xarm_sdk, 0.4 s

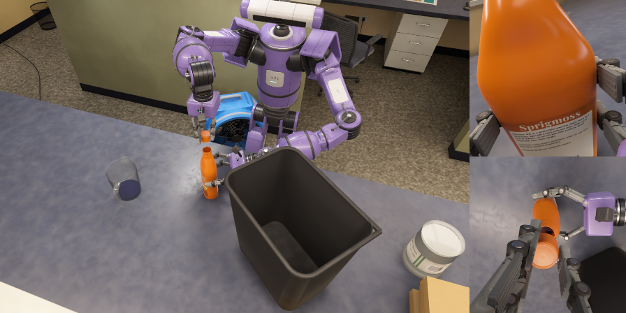R 633 -109 325, -1 0 -100, -11 99 0, 28. L 640 -118 110, 41 -88 -26, -91 -42 0, 97. Camera 1402 260 1124, -64 -22 -73, -32 95 0
right.set_servo_cartesian([632.5, -109.3, 325.0, 179.9, -0.4, -173.8])
right.set_gripper_position(184)
left.set_servo_cartesian([639.7, -118.0, 110.5, 179.9, -75.1, -64.8])
left.set_gripper_position(644)

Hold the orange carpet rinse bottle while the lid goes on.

right.set_servo_cartesian([634.2, -106.8, 323.2, 179.9, -0.1, -173.7])
right.set_gripper_position(3)
left.set_servo_cartesian([639.2, -118.4, 110.5, 179.9, -75.1, -64.8])
left.set_gripper_position(580)
